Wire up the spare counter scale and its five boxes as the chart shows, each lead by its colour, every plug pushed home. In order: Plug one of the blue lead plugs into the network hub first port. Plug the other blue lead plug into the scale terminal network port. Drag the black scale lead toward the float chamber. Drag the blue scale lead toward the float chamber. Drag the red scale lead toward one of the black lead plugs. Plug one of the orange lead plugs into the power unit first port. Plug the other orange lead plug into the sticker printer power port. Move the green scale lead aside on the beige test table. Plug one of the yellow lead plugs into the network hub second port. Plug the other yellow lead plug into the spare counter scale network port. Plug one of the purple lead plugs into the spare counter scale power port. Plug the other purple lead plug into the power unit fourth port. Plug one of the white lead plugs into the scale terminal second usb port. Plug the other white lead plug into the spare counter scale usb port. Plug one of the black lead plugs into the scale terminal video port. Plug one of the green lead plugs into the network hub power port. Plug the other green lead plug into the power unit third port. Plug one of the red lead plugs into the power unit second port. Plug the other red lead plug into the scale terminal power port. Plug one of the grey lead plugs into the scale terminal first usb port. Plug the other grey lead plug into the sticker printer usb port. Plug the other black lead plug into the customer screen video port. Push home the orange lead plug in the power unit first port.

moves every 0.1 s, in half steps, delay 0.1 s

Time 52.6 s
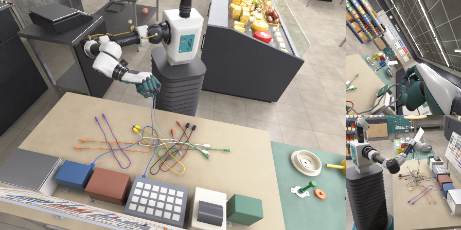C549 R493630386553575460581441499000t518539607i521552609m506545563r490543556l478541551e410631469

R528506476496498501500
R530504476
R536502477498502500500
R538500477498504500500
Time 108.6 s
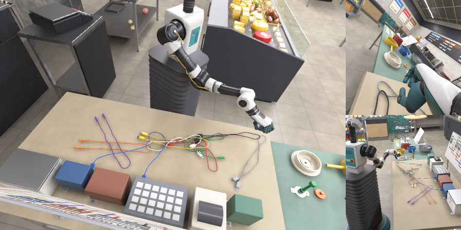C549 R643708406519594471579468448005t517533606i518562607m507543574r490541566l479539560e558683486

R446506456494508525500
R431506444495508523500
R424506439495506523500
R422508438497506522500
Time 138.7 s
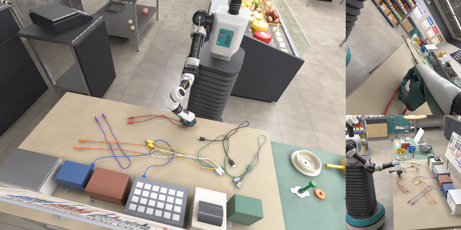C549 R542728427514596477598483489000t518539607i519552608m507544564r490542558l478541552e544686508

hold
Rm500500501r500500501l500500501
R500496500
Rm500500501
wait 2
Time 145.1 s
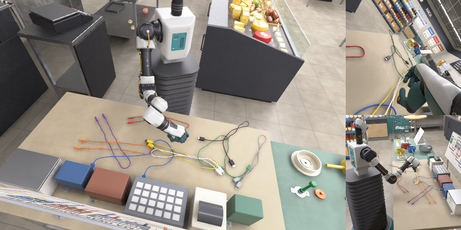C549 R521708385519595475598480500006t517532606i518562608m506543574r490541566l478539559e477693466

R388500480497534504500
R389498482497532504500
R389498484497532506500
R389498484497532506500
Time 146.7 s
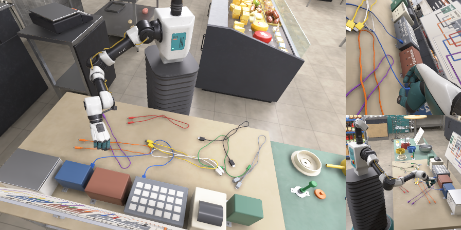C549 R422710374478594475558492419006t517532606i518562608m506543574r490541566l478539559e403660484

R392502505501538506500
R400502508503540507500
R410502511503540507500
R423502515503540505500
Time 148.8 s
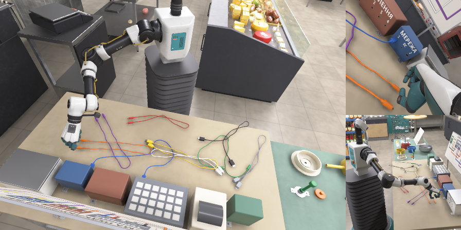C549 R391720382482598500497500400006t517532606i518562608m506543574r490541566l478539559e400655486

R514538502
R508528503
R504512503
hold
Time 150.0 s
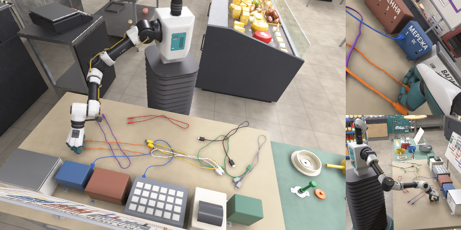C549 R394729382488599500498500400000t518537606i518557608m506543574r490541566l478539559e405665486

Rt500499499i500499499
Rt500502498i500498498m500500498r500500498l501500498
R502496502t501505497i501495497m500500497r500500497
R502486502m500500497l501500497
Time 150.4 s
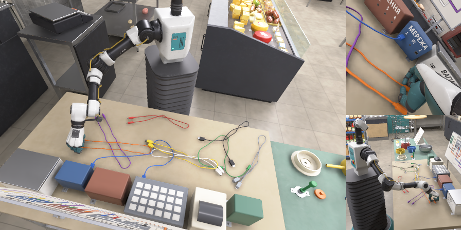C549 R394729382488599500498500400000t517536606i519555607m506543574r490541565l479539559e405665486

R502474500m500500497r500500497
R502462500m500500497r500500497l501500497
R502456502i500495498m500500497r500500497
R502454502m500500497r500500497l500500498
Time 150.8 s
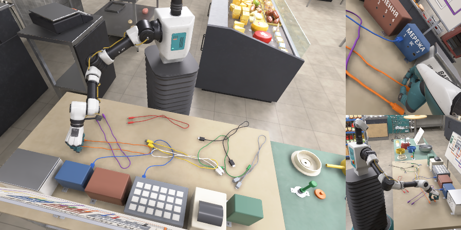C549 R394724382487599500498500400000t518537605i520554607m506543569r490540561l479539555e401659486

R502458502m500500497r500500497l500500498
R502472502
Rt500505498m500500497r499501498l500501498
hold
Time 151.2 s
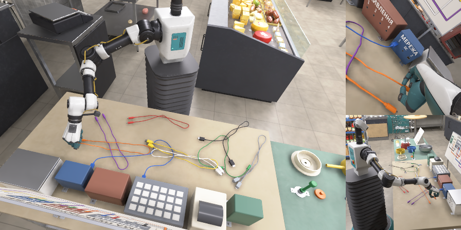C549 R394718382487599500498500400000t518537606i519553608m507543566r491540558l479539553e398651485

Rt501504499i501497498m500501498l500501499
R503494505t500502500i500498499m500501500r500502500l500501500
R506484503502492500500m500501502r500501501l500501501
R508474501504484503500m500500503r500500502l500500502
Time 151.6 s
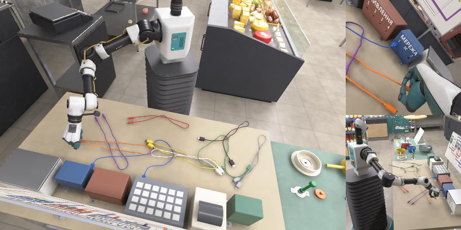C549 R394717382488599500499500400000t517537606i519554608m507544564r490542557l478541552e398649485

R514464498504476503500
R527462496506470503500
R542462492505466505500t501503498i501497498m500500501r500500501l501500501
R558466490505464505500
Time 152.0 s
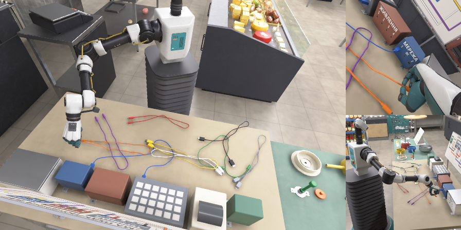C549 R397711381485599501517504402000t517537607i519554608m507544566r490541559l478541554e397644483

R569470485505464505500t501503499
R577476483505464505500m500500501
R588482478505462505500
R594486475505462507500
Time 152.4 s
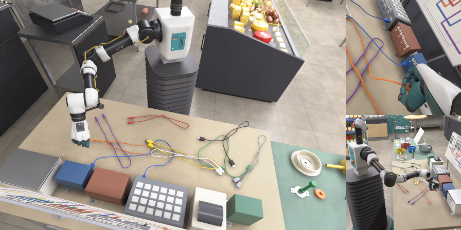C549 R409707378482598501538507408000t518537606i519554608m507544567r490541560l479541554e402655479

R597492473505464507500
R599496472505464507500
R599502470503464507500
R597506469503462507500
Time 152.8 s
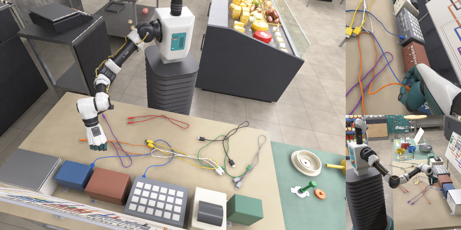C549 R429705372478598499561513422000t518537606i519554608m507544568r490541560l479541554e420671467

R595510469503462508500
R589514468501464508500
R583520469501464508500
R571522470501464508500
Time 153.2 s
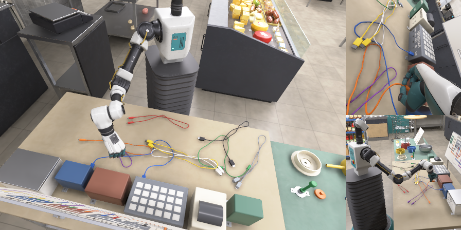C549 R448708364474596494579518441000t517537606i519554608m507544568r490541560l479541554e442677455

R563526469499462508500t500504498i500496498m500500499r500500499
R551530471499464508500m500500498l500500499
R536530475499468506500t501505498i501495498m500500497r500501498l500501498
R523526477499470506500t501505497i501495497r500501498
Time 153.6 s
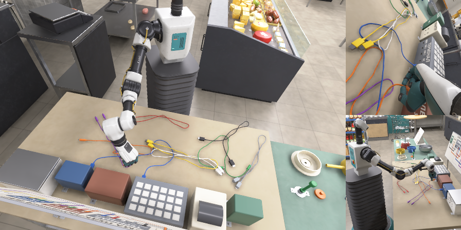C549 R462715356471595487591524467000t517537606i519553608m507544566r490541559l479541554e460673445

R510520483497478504500t501506497i501494497m500501498r500501498l500501498
R505514491497484504500m500501498r500501498
R502506498
R502498500t501504499i501496498
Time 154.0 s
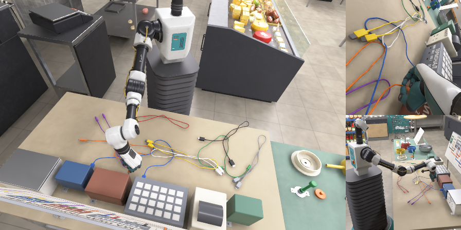C549 R464720352470594482594526479000t517537606i519553608m507545564r490543557l478542552e464669441

Rt501502499i501497498m500499501r500499501l500499501
Rm500499503r500499502l501499502
R500496502t501503499r500499502
R493496495m500500503r500500502l501499502
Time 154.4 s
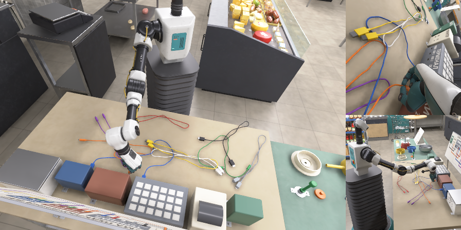C549 R464720352470594482594526480000t517537606i519553608m507544565r490542558l479541553e464668441

R488496488500498500500
R490494488
R497494493
R501494496
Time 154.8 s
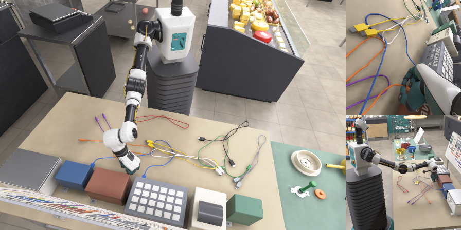C549 R462720349471594482595526481000t517537606i519553608m507544567r490542560l479540554e465662437

R501494496496500499500
R503494496488498502500
R507490497479496505500
R510488497475494505500t501504498i501495497m500500499r499500499l499501499
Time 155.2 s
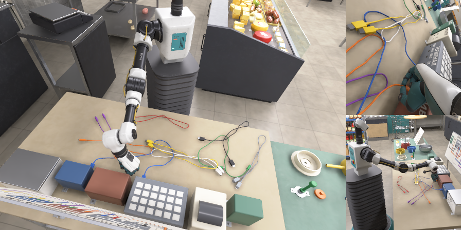C549 R462720348470593478595526481000t517537606i519553608m507544567r490542560l479540554e465663438

R510488497475494505500t500505498m500500498
R507490497t500506497i500494496m500500497r500501498l500501498
R504492499494498501500i500493496r500501498
Rm500501498r500501498l500501498
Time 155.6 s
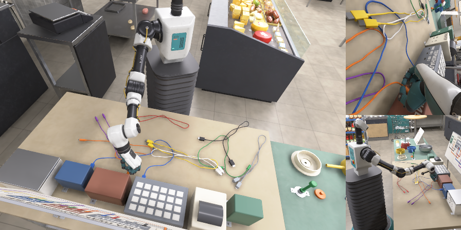C549 R463719347468588464595526481000t518537606i519554609m507544565r490542558l478541553e463673445

hold
R498492498498500500500t501508496i502492495
R499492494492498501500t501512494i503489493
R497492492486496502500t501514493i503487492
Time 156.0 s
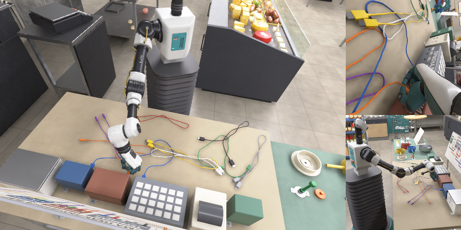C549 R463719347469587463595526481000t518537606i519554609m507545563r490543556l478542551e462674445

R497490490488498502500
R494488487i503487492r500500499
R494486483496500501500
R492486483
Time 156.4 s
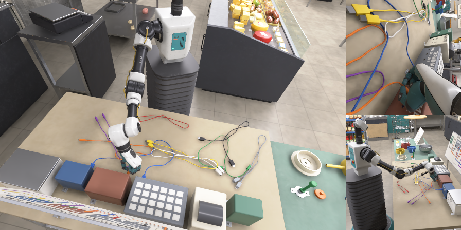C549 R463719346468585458595526481000t518537606i519554608m507545563r490543556l478542551e462675446

hold
hold
R500490500
R505492511
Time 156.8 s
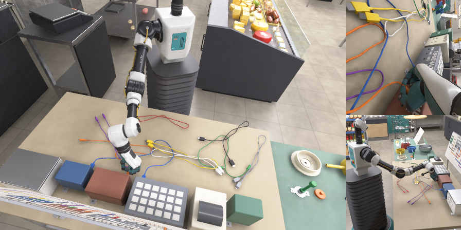C549 R463719346468585458595526482000t518537606i519554608m507545563r490543556l478542551e462675446

R506494513
hold
hold
R503496507i503487491
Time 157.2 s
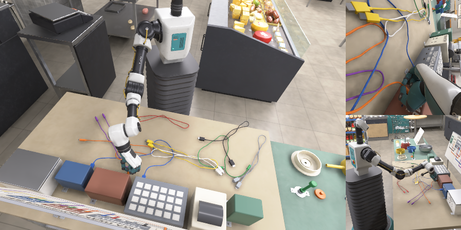C549 R463719346468584457595526481000t517538607i519553609m507545563r490543556l478542551e461677448

R499496504t502509494i502492493m500500502r500499502l500499501
R501494508500504500500t501501498i500501497m500500504r500499503l501498505
R501488518500512498500t501495501i499508499m500497508r500498508
R500484530501520496500t501493501i499508499m500499508r500499505
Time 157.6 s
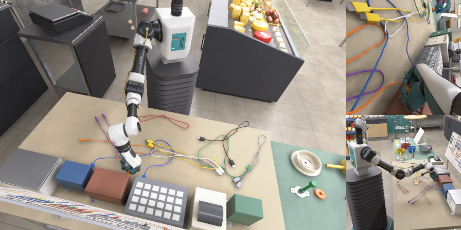C549 R463718347467585458594526479000t517538606i519555608m507545566r490542558l478540554e461678449

R492480539501526494500l500500502
R481480546501530492500m500500502r500500502l500500502
R471480550499534492500t500500499m499500502
R460484553499536492500r500500502l500500502
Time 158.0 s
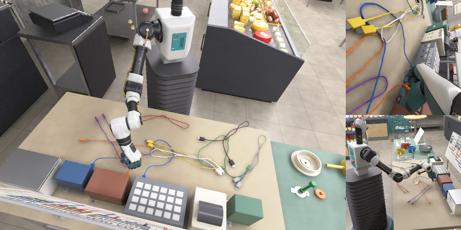C549 R460715355464586465590522461007t518531607i518562607m507543573r490541564l478540557e454684457

R452486554499538492500r500500502
R442488552499538492500
R438490550499536492500l501499501
R433492545499536492500
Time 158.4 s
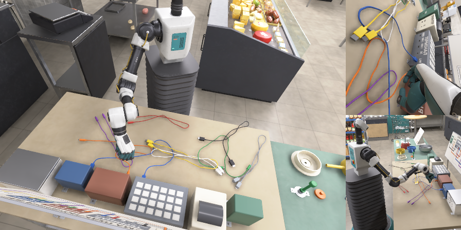C549 R451713365461588473579517441006t518532606i518563608m506543574r490541566l478540559e443687466

R431494543499538494500
R430496539497538493500
R430498535495536493500
R434498527495536493500
